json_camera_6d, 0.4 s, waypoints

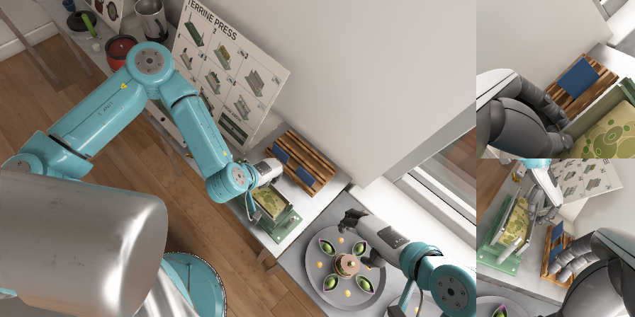R 244 177 570, -2 44 90, -39 -83 40, 55, tips 15 12 124, 24 81 125, 6 82 125. L 83 63 752, 9 36 93, -75 64 -17, 0, tips 15 -40 125, 24 -55 125, 6 -54 125. Base. Camera 788, 2 -44 -90
{"right": {"position": [0.244, 0.177, 0.570], "rotation": [-0.921, 0.342, -0.187, -0.390, -0.830, 0.399], "gripper": 0.055, "thumb": [0.015, 0.012, 0.124], "index": [0.024, 0.081, 0.125], "middle": [0.006, 0.082, 0.125]}, "left": {"position": [0.083, 0.063, 0.752], "rotation": [0.656, 0.680, -0.328, -0.749, 0.640, -0.172], "gripper": 0.000, "thumb": [0.015, -0.040, 0.125], "index": [0.024, -0.055, 0.125], "middle": [0.006, -0.054, 0.125]}, "base": [0.000, 0.000, 0.000]}

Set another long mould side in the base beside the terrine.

{"right": {"position": [0.244, 0.177, 0.570], "rotation": [-0.921, 0.342, -0.187, -0.389, -0.830, 0.399], "gripper": 0.055, "thumb": [0.015, 0.011, 0.124], "index": [0.023, 0.082, 0.125], "middle": [0.006, 0.082, 0.125]}, "left": {"position": [0.083, 0.063, 0.752], "rotation": [0.656, 0.680, -0.328, -0.749, 0.639, -0.172], "gripper": 0.006, "thumb": [0.015, -0.037, 0.125], "index": [0.023, -0.058, 0.125], "middle": [0.006, -0.057, 0.125]}, "base": [0.000, 0.000, 0.000]}
